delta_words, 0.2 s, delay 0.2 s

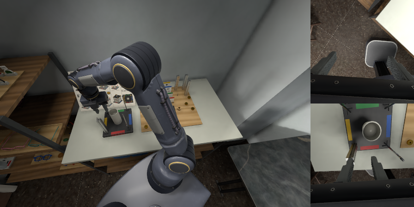R -289 527 363, 0 100 0, 98 0 18, 38. L -548 428 37, 0 100 0, 74 0 67, 110. Base. Head -42 52. Camera 1601, 0 79 62, 100 0 0

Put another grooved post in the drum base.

R right 80 down 4 away 65 tipaway 0 open 3 L right 1 tipaway 0
